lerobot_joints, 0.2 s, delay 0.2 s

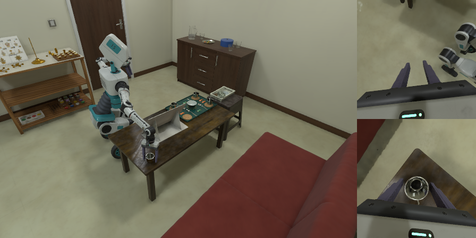R joints 83 111 -111 41 103 -70 68, -18 -852 27, -13 -11 -98, -65 76 0, 92. L joints 109 90 -82 129 108 -95 -2, 336 329 219, 18 -19 -97, -71 -71 0, 45. Torso joints 26. Base. Camera -464 -1889 1245, 46 67 -59, 83 -55 2
{"right_j1.pos": 82.9, "right_j2.pos": 111.1, "right_j3.pos": -111.1, "right_j4.pos": 40.5, "right_j5.pos": 103.5, "right_j6.pos": -70.5, "right_j7.pos": 68.5, "right_grip.pos": 72, "left_j1.pos": 108.8, "left_j2.pos": 89.9, "left_j3.pos": -82.4, "left_j4.pos": 129.1, "left_j5.pos": 108.2, "left_j6.pos": -94.9, "left_j7.pos": -2.5, "left_grip.pos": 35, "t1.pos": 25.9, "forward.pos": 0.0, "left.pos": 0.0, "turn_left.pos": 0.0}

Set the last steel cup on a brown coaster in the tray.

{"right_j1.pos": 82.8, "right_j2.pos": 111.1, "right_j3.pos": -110.9, "right_j4.pos": 40.6, "right_j5.pos": 103.4, "right_j6.pos": -70.5, "right_j7.pos": 68.5, "right_grip.pos": 40, "left_j1.pos": 108.8, "left_j2.pos": 89.8, "left_j3.pos": -82.4, "left_j4.pos": 129.1, "left_j5.pos": 108.2, "left_j6.pos": -95.0, "left_j7.pos": -2.4, "left_grip.pos": 35, "t1.pos": 25.9, "forward.pos": -0.2, "left.pos": 0.0, "turn_left.pos": 0.0}
